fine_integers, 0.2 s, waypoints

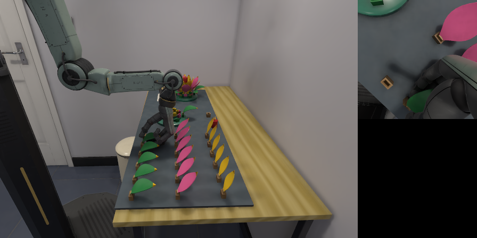R 290 -199 52, -74 31 -59, 51 -31 -80, 24, tips 20 35 149, 31 78 150, 8 78 150, -13 48 79. Base. Camera -52 -815 509, 56 68 -47, 77 -64 0
28996,-19936,5246,-19664,-11833,6874,2426,1960,3462,14885,3071,7785,14991,835,7811,15029,-1327,4821,7935,0,0,0

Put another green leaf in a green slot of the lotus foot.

29027,-19958,5256,-19676,-11835,6872,2252,1961,3701,14887,3072,7638,14990,834,7564,15027,-1329,4820,7945,2,0,4
